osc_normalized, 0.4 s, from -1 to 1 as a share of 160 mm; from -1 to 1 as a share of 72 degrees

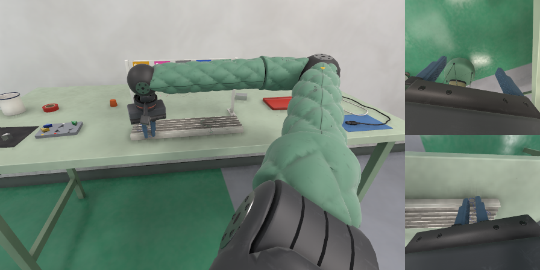R 555 -556 36, 20 -16 -97, 63 77 0, 14. L 677 -73 162, 0 0 -100, 0 -100 0, 110. Camera 101 -85 407, 39 -76 -52, -89 -46 0

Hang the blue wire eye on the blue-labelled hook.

[-0.007, -0.013, 0.062, -0.005, -0.002, 0.014, 0.79, 0.001, -0.001, -0.001, 0.000, 0.000, 0.000, -1.00]
